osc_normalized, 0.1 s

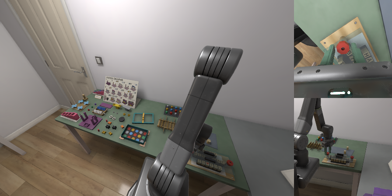R 313 -150 70, 0 0 -100, 89 -46 0, 40. Base. Camera -87 29 751, 75 27 -60, 34 -94 0

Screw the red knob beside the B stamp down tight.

[-0.003, 0.000, -0.001, 0.000, 0.000, 0.000, 0.27, 0.000, 0.000, 0.000]
